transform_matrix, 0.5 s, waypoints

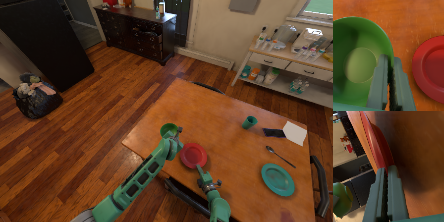R 535 -26 797, 65 64 -40, -29 -28 -91, 3. L 584 156 925, 65 8 -75, -21 -93 -29, 6. Base. Camera 263 38 1639, 51 31 -80, 52 -86 0
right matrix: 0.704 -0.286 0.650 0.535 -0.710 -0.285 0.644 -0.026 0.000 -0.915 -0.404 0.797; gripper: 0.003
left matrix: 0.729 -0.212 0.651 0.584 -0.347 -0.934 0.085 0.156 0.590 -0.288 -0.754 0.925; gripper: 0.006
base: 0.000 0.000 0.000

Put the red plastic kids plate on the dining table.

right matrix: 0.701 -0.285 0.654 0.535 -0.713 -0.283 0.641 -0.026 0.002 -0.916 -0.402 0.788; gripper: 0.039
left matrix: 0.728 -0.210 0.653 0.592 -0.347 -0.934 0.087 0.163 0.591 -0.290 -0.753 0.917; gripper: 0.001
